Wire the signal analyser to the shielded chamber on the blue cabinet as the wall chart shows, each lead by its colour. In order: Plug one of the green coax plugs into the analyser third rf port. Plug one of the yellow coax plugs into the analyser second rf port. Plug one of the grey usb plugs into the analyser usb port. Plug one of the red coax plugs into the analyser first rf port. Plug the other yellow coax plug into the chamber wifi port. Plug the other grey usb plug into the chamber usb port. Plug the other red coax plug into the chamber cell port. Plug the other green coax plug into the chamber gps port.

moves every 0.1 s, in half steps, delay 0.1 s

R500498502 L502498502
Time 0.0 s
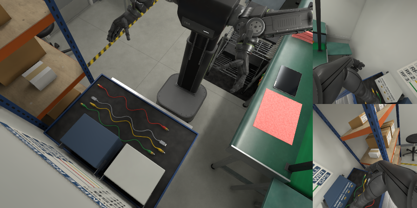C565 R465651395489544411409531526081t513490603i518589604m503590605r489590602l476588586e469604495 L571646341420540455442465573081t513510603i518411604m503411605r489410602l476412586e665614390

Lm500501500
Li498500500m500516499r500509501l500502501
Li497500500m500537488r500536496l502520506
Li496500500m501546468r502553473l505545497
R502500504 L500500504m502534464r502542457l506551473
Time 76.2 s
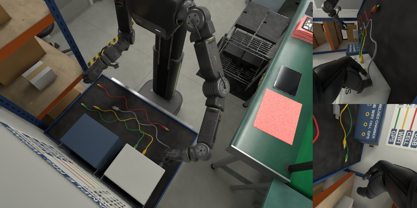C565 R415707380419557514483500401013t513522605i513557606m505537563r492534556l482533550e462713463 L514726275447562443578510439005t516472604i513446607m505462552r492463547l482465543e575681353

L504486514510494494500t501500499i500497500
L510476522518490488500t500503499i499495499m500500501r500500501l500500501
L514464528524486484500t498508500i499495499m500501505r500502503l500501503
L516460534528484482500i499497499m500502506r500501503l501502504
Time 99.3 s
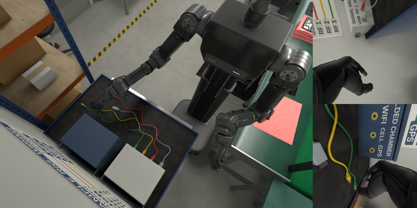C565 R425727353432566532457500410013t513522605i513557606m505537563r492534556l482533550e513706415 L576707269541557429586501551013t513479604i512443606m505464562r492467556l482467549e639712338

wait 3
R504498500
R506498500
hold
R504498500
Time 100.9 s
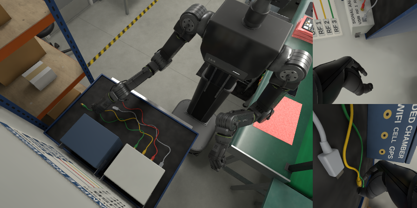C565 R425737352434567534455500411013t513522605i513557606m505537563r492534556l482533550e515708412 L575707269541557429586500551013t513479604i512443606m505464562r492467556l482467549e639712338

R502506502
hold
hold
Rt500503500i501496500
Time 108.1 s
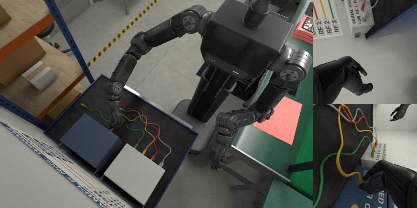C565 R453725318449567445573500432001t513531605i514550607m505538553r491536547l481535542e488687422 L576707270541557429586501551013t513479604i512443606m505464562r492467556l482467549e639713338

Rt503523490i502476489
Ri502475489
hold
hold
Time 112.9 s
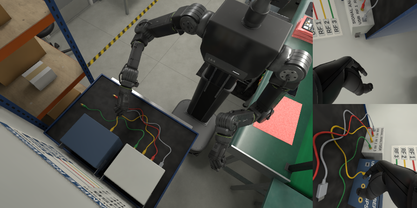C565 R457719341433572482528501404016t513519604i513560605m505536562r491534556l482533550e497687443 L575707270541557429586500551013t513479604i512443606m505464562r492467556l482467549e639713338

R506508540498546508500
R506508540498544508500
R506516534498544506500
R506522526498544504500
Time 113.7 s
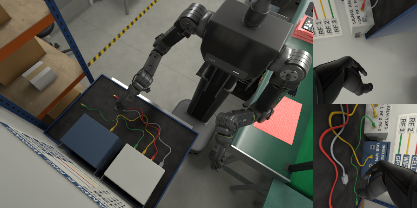C565 R458726351429568516478499403016t513519604i513560605m505536562r491534556l482533550e520705435 L575707269541557429586500551013t513479604i512443606m505464562r492467556l482467549e639713338

hold
R502506500
R502502502500502500500
hold
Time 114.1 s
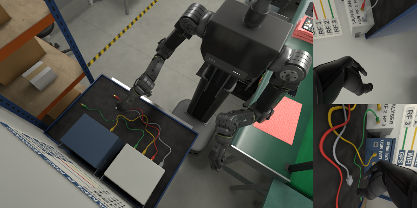C565 R458728351430568521472500404016t513519604i513560605m505536562r491534556l482533550e522706433 L576707269541557429586501551013t513479604i512443606m505464562r492467556l482467549e639713338

hold
hold
R506516496500502500500
R508534494
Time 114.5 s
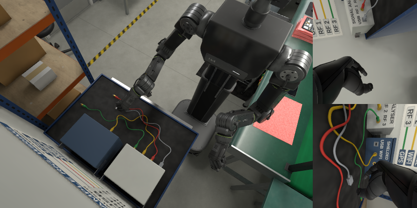C565 R458729351430568521471500404016t513519604i513560605m505536562r491534556l482533550e522707433 L576707269541557429586500551013t513479604i512443606m505464562r492467556l482467549e639713338

R508542494500504500500
R506540496
R504532498
R502522500
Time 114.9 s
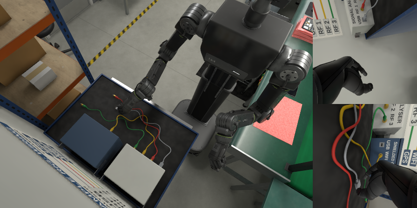C565 R459736350430568522469500405016t513519604i513560605m505536562r491534556l482533550e525708431 L576707269541557429586501551013t513479604i512443606m505464562r492467556l482467549e639713338

hold
R502504502
hold
hold
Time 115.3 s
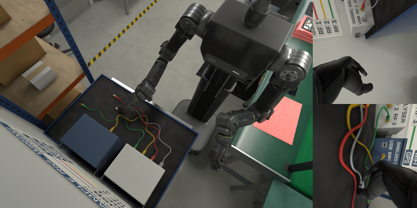C565 R459738350430568522469500405016t513520604i513560605m505536562r491534556l482533550e526708431 L576707269541557429586501551013t513479604i512443606m505464562r492467556l482467549e639713338

hold
Rt500504500i500495500
hold
Rt500504500i500495500
Rt500504500i500495500
Ri500495500
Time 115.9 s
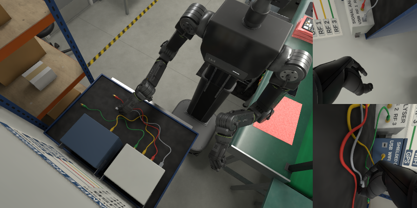C565 R459738350430568522469500405009t512523604i513555605m505536562r491534556l482533550e526708431 L576707269541557429586501551013t513479604i512443606m505464562r492467556l482467549e639713338

Rt500504500i500495500
Rt500501500i500498500
Rt501508498i502491497m500500499r500500499
Rt502516495i503484494m500500497r500500497l500500498
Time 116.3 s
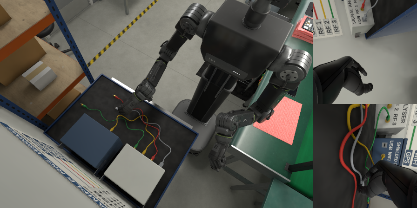C565 R459738350430568522469500405006t513525605i513551606m505536562r491534555l482533550e526708431 L576707269541557429586501551013t513479604i512443606m505464562r492467556l482467549e639713338

Rt502521492i503480491
R502490502500496500500m500500497l501500498
R504480502500492500500t503521492i500479490m500500497r500500498l501500498
R504462502502484500500t506520492i493484492r500500498
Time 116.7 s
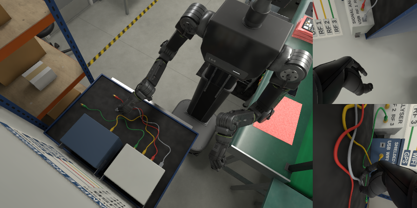C565 R459736350430568521471500404000t506529603i522547604m505536558r491534552l483533547e525708432 L576707269541557429586501551013t513479604i512443606m505464562r492467556l482467549e639713338

R502434500500474500500t509515494i494486493m500500497r500500498l500500498
R508432494500466498500t510509498i498489496r500500498l500500498
R516452486500460496500t509511497i498486495m500500497r500500498
R520472478502456496500t505516495i501484493r500501498l500501498
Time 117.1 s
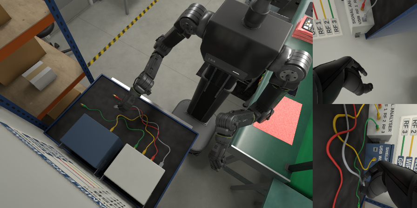C565 R460726348428569508489500401005t512526604i514550605m506536555r492534550l482533545e516702438 L575707270541557429586501551013t513479604i512443606m505464562r492467556l482467549e639713338

R522484472502456496500t501519493i503481491m500501498r500501498
R522490468502456496500t500521492i504479490
R522492468502456494500t500522491m500501499r500501499l500501499
R522492470502454494500
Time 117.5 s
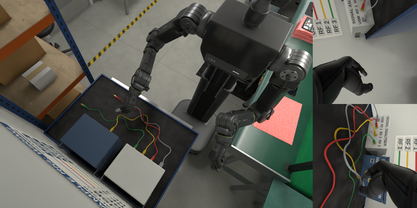C565 R464724342429570490516502401004t508526604i515549605m506537553r492535548l482534543e505695442 L575707269541557429586500551013t513479604i512443606m505464562r492467556l482467549e639713338

R522492472500454494500t504521492r500501499
R522490472500456494500
R522490470502456494500i503479490r500501499
R520490470502456494500
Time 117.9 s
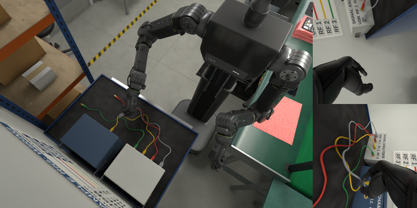C565 R467723336437573473542502409004t505527603i514549605m506538553r492536547l482535543e494684442 L575707270541557429586501551013t513479604i512443606m505464562r492467556l482467549e639713338

R520492470502456494500
R518492470502456494500
R518492470502456494500t507520493i504478489
R512494468498456496500
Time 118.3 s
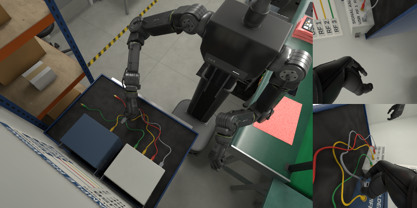C565 R471722330448575458564502423004t505527603i514549605m506538553r492536547l482535543e484675437 L575707270541557429586500551013t513479604i512443606m505464562r492467556l482467549e639713338

R502500462496458500500
R490508458492462504500
R484512458488468506500
R482512464488474508500
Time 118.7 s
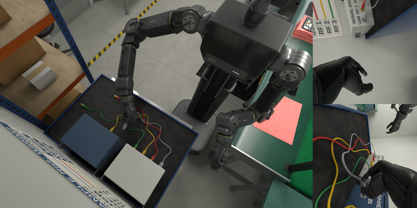C565 R470723323459573445580500440003t505527603i515548605m506538553r492536547l482535543e482675430 L575707270541557429586500551013t513479604i512443606m505464562r492467556l482467549e639713338

R486510474490480506500t506517495i502482492
R490508484492488506500t504509498i501489496
R496502492t505507499i500492497
R500500496498498502500i499493497
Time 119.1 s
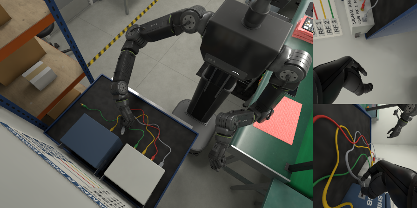C565 R467725319462568437586500448005t504526603i515548605m506538553r492536547l482535543e483679426 L575707270541557429586500551013t513479604i512443606m505464562r492467556l482467549e639713338

Rt505509498
hold
hold
hold
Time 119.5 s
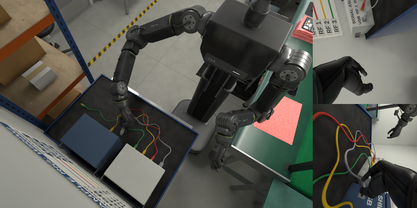C565 R467725318462568437586500448005t506525604i514549605m506538553r492536547l482535543e483679426 L575707270541557429586500551013t513479604i512443606m505464562r492467556l482467549e639713338

R502498500498506494500t503513496i501488495
R502500496496514488500i502487495
R500500494494520482500t503514496i502486495
R500500490494524478500
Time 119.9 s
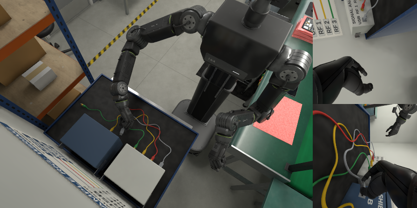C565 R467725318462569438582494443005t505526603i514548605m506538553r492536547l482535543e484680426 L575707270541557429586500551013t513479604i512443606m505464562r492467556l482467549e639713338

R500498490494526476500
R500498490494526476500
R500498490494524478500
R500500490494520482500
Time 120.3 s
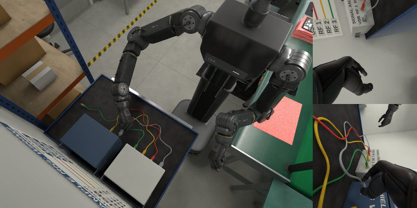C565 R466725316463572442570480432005t505526603i513548605m506538553r492536547l482535543e485681426 L575707270541557429586500551013t513479604i512443606m505464562r492467556l482467549e639713338

R500500492496516488500
R500498494496510492500
hold
R502498498
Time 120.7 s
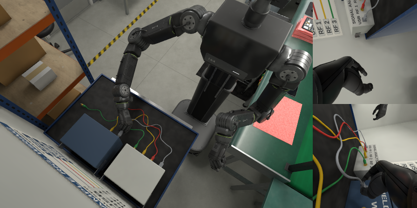C565 R466726315464573442563474427005t505526603i513548605m506538553r492536547l482535543e485682425 L575707270541557429586500551013t513479604i512443606m505464562r492467556l482467549e639713338

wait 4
R504500500
R502500498
hold
R500500496
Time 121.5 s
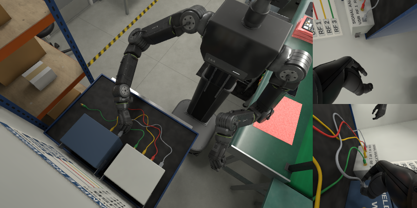C565 R466726314464573442563474427005t505526603i513548605m506538553r492536547l482535543e486683425 L575707270541557429586500551013t513479604i512443606m505464562r492467556l482467549e639713338

R500500496
R500498496
R500498496
R500498496
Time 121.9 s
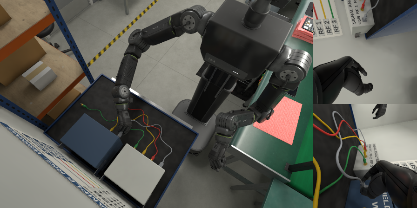C565 R465726313464573442563474427005t505526603i513548605m506538553r492536547l482535543e486683424 L575707270541557429586500551013t513479604i512443606m505464562r492467556l482467549e639713338

R500498496
R498498496
R498498494
R498498494t504516496i503485494
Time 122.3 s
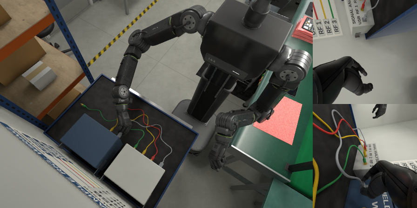C565 R465726313464573442564474427005t505525603i513548605m506538553r492536547l482535543e486684423 L576707270541557429586501551013t513479604i512443606m505464562r492467556l482467549e639713338

R498498494t504519494i503482492
R502500500t504523492i503480490
Ri501483491
Rt505523492i500484492
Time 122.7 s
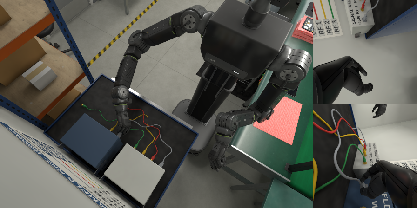C565 R464726313464573442563474427004t504526603i516546604m506538553r492536547l482535543e486684423 L575707270541557429586500551013t513479604i512443606m505464562r492467556l482467549e639713338

Rt507523492i501483491
R504498500
hold
R504498498500500498500t508528489i502478488
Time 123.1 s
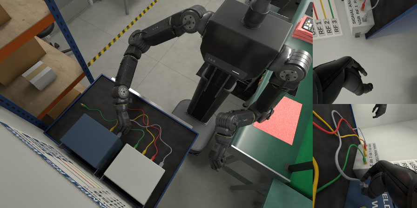C565 R464726313464573442563474427003t503526603i516546604m506538553r492536547l482535543e486684423 L575707270541557429586501551013t513479604i512443606m505464562r492467556l482467549e639713338

R506498496498500496500t509531486i502475485
R506496494498500496500t510532485i503474483
R504498492496500494500i504473483
R502498490
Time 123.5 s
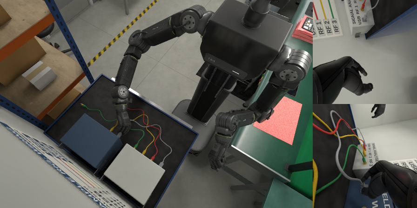C565 R465726313465573442562472427002t502527603i515546604m506538553r492536547l482535543e486684423 L575707270541557429586501551013t513479604i512443606m505464562r492467556l482467549e639713338

R500498488
R500498486498498498500
R498498486
R496500486t512532486i504476485
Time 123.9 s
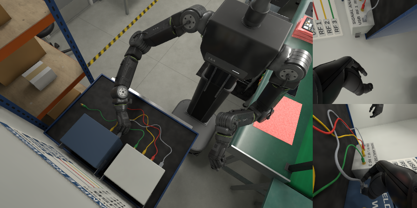C565 R465726312467573441562469428003t501525603i515544603m506538553r492536547l482535543e487685422 L576707270541557429586501551013t513479604i512443606m505464562r492467556l482467549e639713338

R494500484500500500500
R494500484
R492500482
R490502480
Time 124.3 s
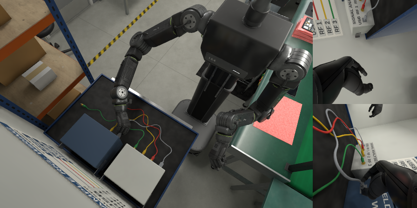C565 R464725311467573441562469427003t501525603i515543603m506538553r492536547l482535543e487686421 L576706270541557429586501551013t513479604i512443606m505464562r492467556l482467549e639713338

R490502478500500502500t515534485
R488502478
R488502480
R490502482502498502500
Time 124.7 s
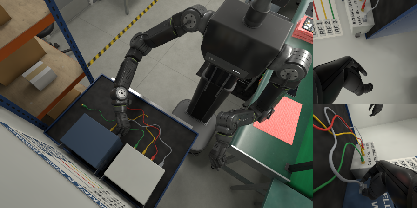C565 R463726309466573441562470427003t500524603i515542602m506538553r492536547l482535543e487686419 L576707270541557429586501551013t513479604i512443606m505464562r492467556l482467549e639713338

R492498484
R492500484
hold
hold
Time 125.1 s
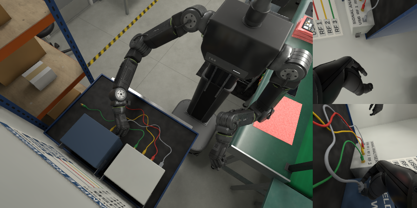C565 R463725309467574441562470428004t501523603i515541602m506538553r492536547l482535543e487686417 L576706270541557429586501551013t513479604i512443606m505464562r492467556l482467549e639713338

hold
hold
R496502490498504500500
R498502492498506500500
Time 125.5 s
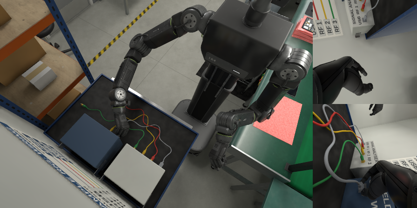C565 R463725309466573441562470427004t501523603i515541602m506538553r492536547l482535543e487686418 L576706270541557429586501551013t513479604i512443606m505464562r492467556l482467549e639713338

R500502494500510502500
R502502494502514502500
R504502492502516502500
R504502492500516500500
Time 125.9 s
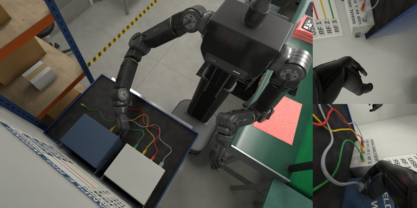C565 R463725309461574444556471423004t501523603i515541602m506538553r492536547l482535543e486684419 L576707270541557429586501551013t513479604i512443606m505464562r492467556l482467549e639713338

R504502492498512500500
R504500492498508500500e498496498
Re496496496
R504500494500502500500
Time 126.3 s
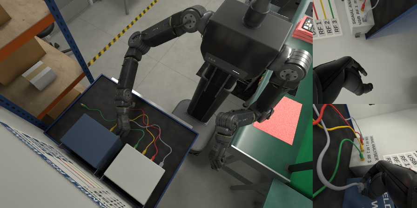C565 R463725308458573446551470420003t500523603i515541602m506538553r492536547l482535543e485683420 L575707270541557429586501551013t513479604i512443606m505464562r492467556l482467549e639712338

R502500494
hold
hold
R504500496t516531488i503483490
R504502498502496502500t515528490i502486492
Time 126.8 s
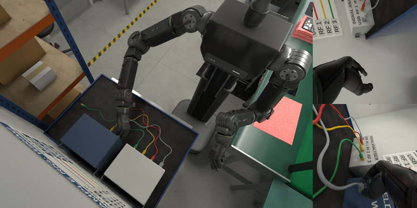C565 R463725308458573446551470419003t500523603i515541602m506538553r492536547l482535543e485683420 L575707270541557429586501551013t513479604i512443606m505464562r492467556l482467549e639713338

R504502502502494504500t515526492i502488494
R506500504502492506500t515524493i502489495
R506500504504490506500t514522494i501490495
R504498504504488506500t513521494i502490495
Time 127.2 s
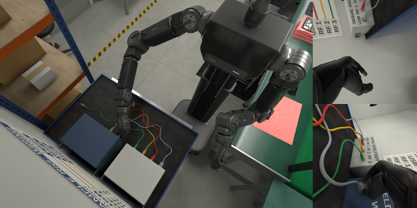C565 R464726309458573445554472421005t502523603i514543603m506538553r492536547l482535543e484682420 L575707269541557429586500551013t513479604i512443606m505464562r492467556l482467549e639713338

R504498506502490504500t512518496i502492496
R504498506502492504500t510511499i501496499
Rt508508499i500497499
Ri500494498r500500501
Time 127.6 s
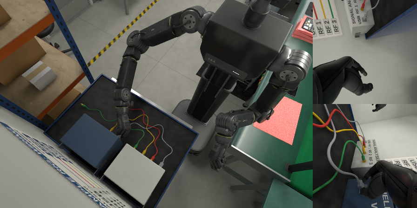C565 R464726309460573444560475424006t505524604i514547605m506538553r492536547l482535543e484682421 L575707269541557429586500551013t513479604i512443606m505464562r492467556l482467549e639713338

R504498502500498500500t505507499m500500501
Rt504508499i501492497l500500501
Rt504509498i502490496
Rt504507499i501493498
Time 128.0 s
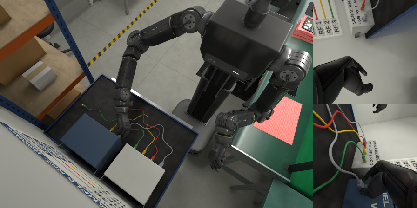C565 R464726309460573444561475424006t506524604i514547605m506538553r492536548l482535543e484682421 L575707269541557429586500551013t513479604i512443606m505464562r492467556l482467549e639713338

Rt503506499i500495498
Rt501502500i500498500
R502498500t500499500i500501500
Rt500499500i500501500
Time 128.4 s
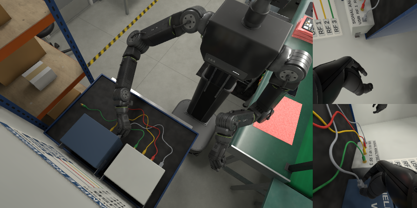C565 R464726310461573444561475424007t505523604i514548605m506538554r492536548l481535544e484682421 L575707270541557429586500551013t513479604i512443606m505464562r492467556l482467549e639713338

Rt501498500i500502500
Rt501497500i500502500
Rt502495500i500507500m500500501r500499501
Rt504496500i499509500m500499504r500499504l501498502
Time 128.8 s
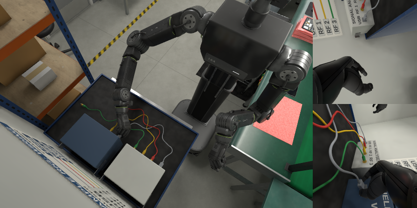C565 R464726309460573444560475424013t506519604i514552605m506538554r492536548l481535544e484682420 L575707269541557429586500551013t513479604i512443606m505464562r492467556l482467549e639713338

Rt505498500m500499505l500499502
Rt504500500i499504500m500500505l500499504
Rt503501500m500500505r500500502
Ri500501500
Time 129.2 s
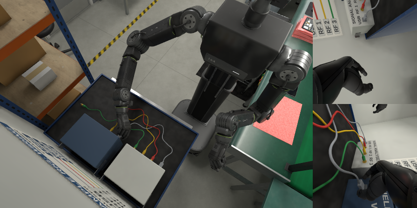C565 R464726309460573444560475424018t511518604i513559605m506537560r492535552l482533547e484682420 L575707270541557429586501551013t513479604i512443606m505464562r492467556l482467549e639713338

Rr500500502l500500501
R504498504502492508500l500500501
R504498506506484514500
R504500508508478520500r500499502l501499502
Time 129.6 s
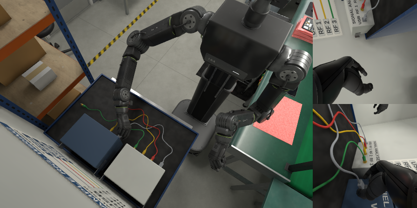C565 R464726310460572443564478427017t512518604i513560605m506537562r492535554l481533549e484682420 L575707270541557429586500551013t513479604i512443606m505464562r492467556l482467549e639713338

R502500508508474524500
R502500510508472524500
R504500510508474524500
R504500510508478520500
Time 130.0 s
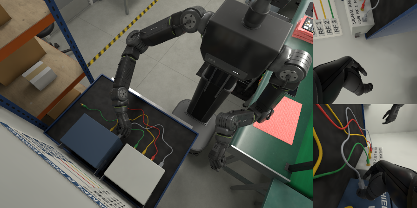C565 R464726311459569441577492437017t512518604i513560605m506537562r492534556l482532550e483681420 L575707269541557429586500551013t513479604i512443606m505464562r492467556l482467549e639713338

R504500508506482516500
R502498504504490510500
hold
hold
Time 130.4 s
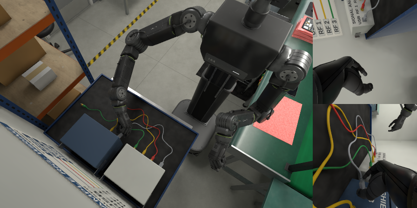C565 R464726312459568440582500443017t512518604i513560605m506537562r492534556l482532550e482680420 L575707270541557429586500551013t513479604i512443606m505464562r492467556l482467549e639713338

hold
R504500502500508500500t501505500i500496500
R506502500500514500500
R506500500500512500500i500496500
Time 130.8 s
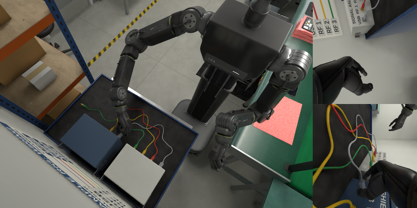C565 R464727312457568441580500440013t513522604i513557605m506537562r492534556l482532550e482680420 L575707270541557429586500551013t513479604i512443606m505464562r492467556l482467549e639713338

Rt500504500i500496500
Ri500496500
R504498500t500503500i500496500
Rt500503500i500495500
